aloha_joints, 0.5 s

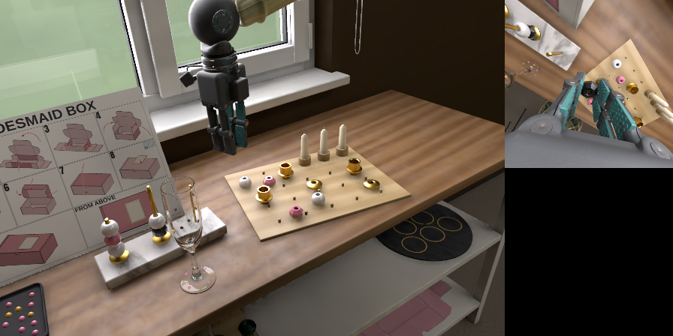R joints 110 32 66 105 103 74 -116, 715 -56 942, -1 0 -100, 6 -100 0, 25. Torso joints 613. Camera 207 423 1286, 59 -62 -51, -75 -65 -8
[1.911, 0.559, 1.159, 1.831, 1.805, 1.292, -2.027, 0.22, 0.613]

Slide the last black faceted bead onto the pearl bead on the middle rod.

[1.876, 0.332, 1.209, 1.641, 1.853, 1.303, -2.039, 0.13, 0.613]
